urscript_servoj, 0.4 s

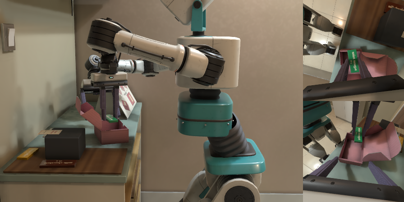R joints 72 40 -70 85 -67 87 -75, 451 -100 71, -29 55 -79, 89 46 0, 122. L joints 108 17 -101 103 -75 81 -156, 394 22 98, 0 0 -100, 85 52 0, 34. Torso joints 288. Base. Camera 104 1290 412, 10 -98 -19, -99 -10 1
servoj([1.2652, 0.6962, -1.2259, 1.4809, -1.1732, 1.5165, -1.3005]) # right
rq_move(11) # right
servoj([1.8788, 0.3007, -1.7673, 1.8000, -1.3036, 1.4104, -2.7169]) # left
rq_move(187) # left
set_torso([0.288])
set_base([0.000, 0.000, 0.0000])

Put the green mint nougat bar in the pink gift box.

servoj([1.2644, 0.6970, -1.2254, 1.4811, -1.1726, 1.5161, -1.3015]) # right
servoj([1.7539, 0.2355, -1.8440, 1.7665, -1.4354, 1.3150, -2.7374]) # left
rq_move(191) # left
set_base([0.000, 0.000, -0.0001])
